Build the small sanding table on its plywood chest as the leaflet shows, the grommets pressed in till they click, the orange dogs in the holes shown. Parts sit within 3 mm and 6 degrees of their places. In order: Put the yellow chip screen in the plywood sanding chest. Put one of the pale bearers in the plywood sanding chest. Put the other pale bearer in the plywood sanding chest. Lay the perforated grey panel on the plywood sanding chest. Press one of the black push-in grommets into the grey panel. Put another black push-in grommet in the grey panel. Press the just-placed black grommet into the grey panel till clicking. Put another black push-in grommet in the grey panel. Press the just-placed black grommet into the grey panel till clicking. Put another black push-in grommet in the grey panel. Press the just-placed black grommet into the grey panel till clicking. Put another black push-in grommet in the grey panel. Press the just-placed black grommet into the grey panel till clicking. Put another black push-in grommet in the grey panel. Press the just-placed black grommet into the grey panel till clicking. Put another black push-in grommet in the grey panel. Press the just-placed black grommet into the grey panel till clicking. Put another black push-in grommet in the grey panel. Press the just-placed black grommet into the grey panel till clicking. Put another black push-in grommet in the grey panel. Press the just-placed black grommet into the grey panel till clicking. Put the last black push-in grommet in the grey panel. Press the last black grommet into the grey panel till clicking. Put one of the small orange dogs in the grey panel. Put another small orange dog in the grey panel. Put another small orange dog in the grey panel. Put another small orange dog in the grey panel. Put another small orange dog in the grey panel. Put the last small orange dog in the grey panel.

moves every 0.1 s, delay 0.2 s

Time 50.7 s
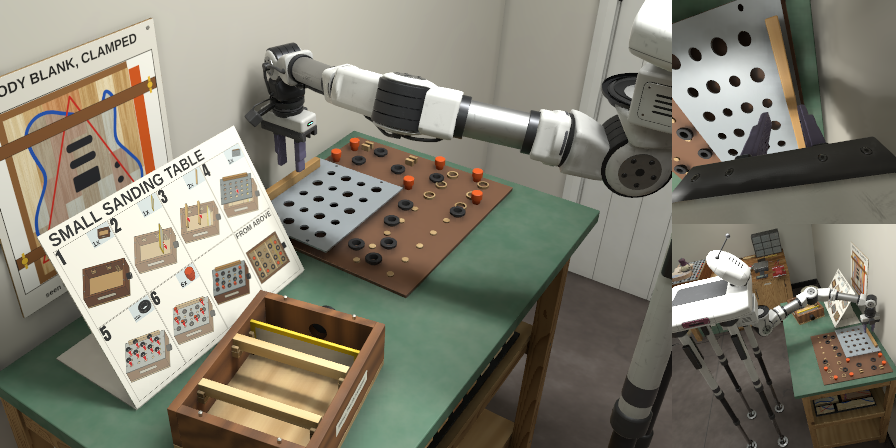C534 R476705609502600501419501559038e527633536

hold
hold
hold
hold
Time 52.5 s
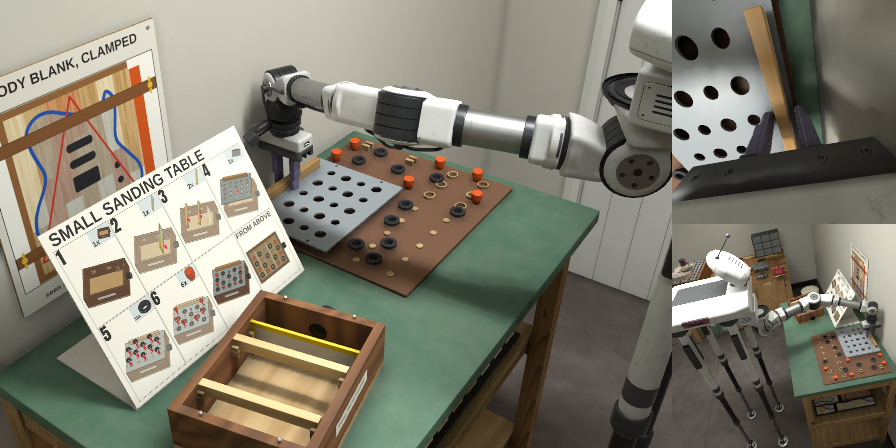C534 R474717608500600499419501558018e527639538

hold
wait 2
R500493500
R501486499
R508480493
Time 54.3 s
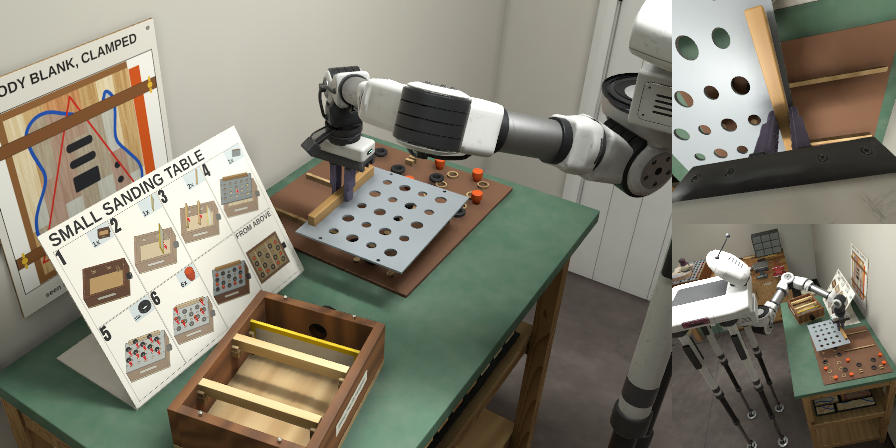C534 R504699561499600500415499553016e534616482

R486488445e520509456
R483489446500498499500e520510461
R482490447500497499500e520505468
R482492447e520501473
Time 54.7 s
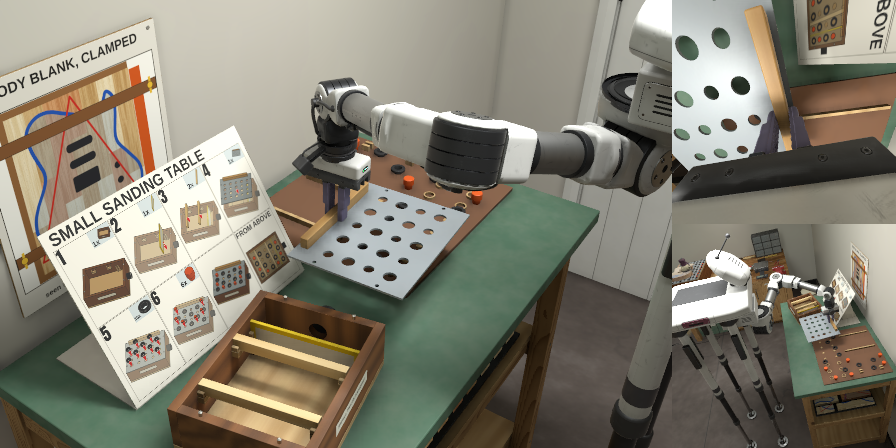C534 R497694538499600501414499550016e543617464

R481496447499497499500
R481498446499497499500
R481498447
R481498447500498499500
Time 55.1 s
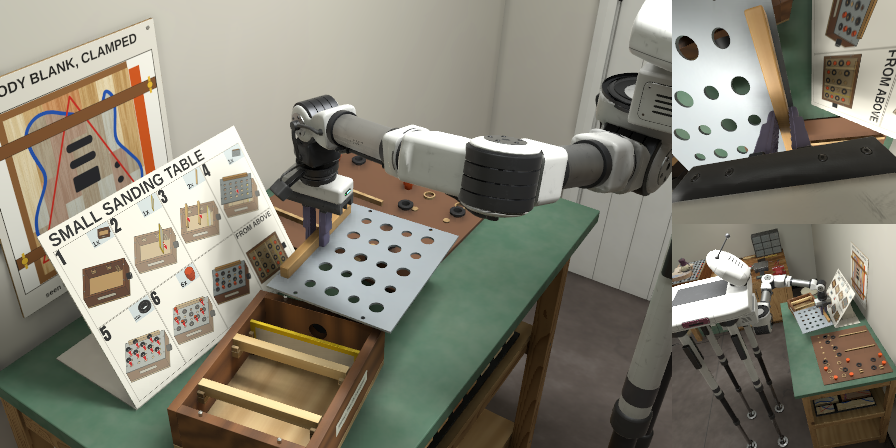C534 R490693518499600500412499547016e552618453

R482498446500497499500
R482498446499497499500
R481498447499497499500
R481498447
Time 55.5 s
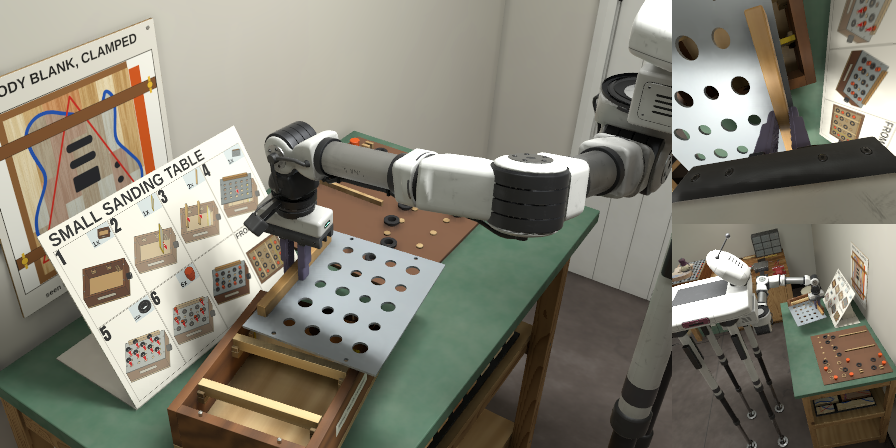C534 R482693495499600501411499545016e558620446

R482498447500497499500
R482498447
R482498450499497500500
R485498459
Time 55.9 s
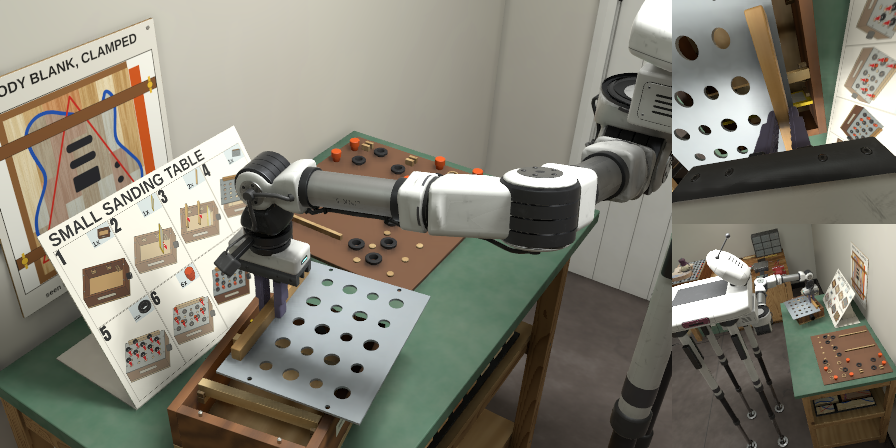C534 R474693472500600501409499542016e560624444

R489498469499498499500
R493499481
R497500491
hold
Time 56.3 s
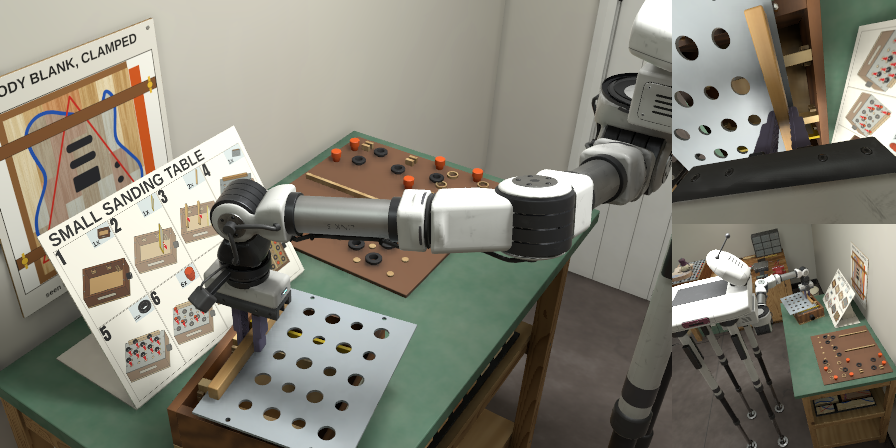C534 R469693458500600501408499540016e558626444

hold
R500498500
hold
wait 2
R497499504
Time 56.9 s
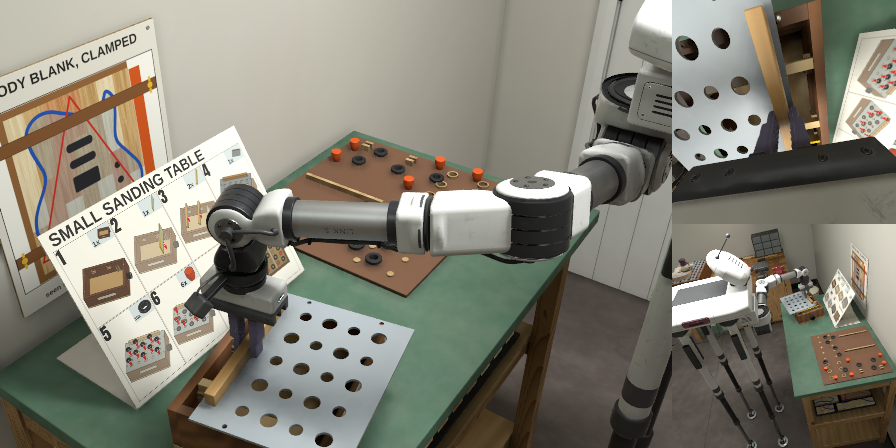C534 R468693457499600501408499540016e558626444

R492500509499500498500
R487500515
R484501518
R483501519499500499500
R485502517
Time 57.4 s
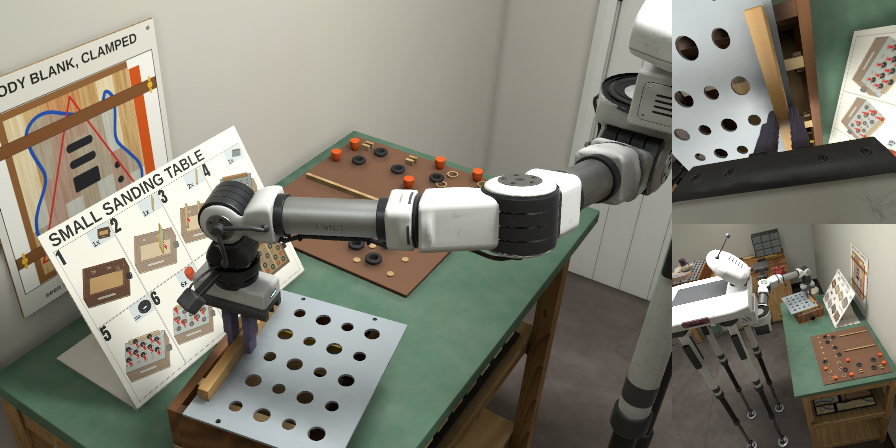C534 R463694463500600500408500540016e552627449

R490504511499500499500
R495506505
R499504502
hold
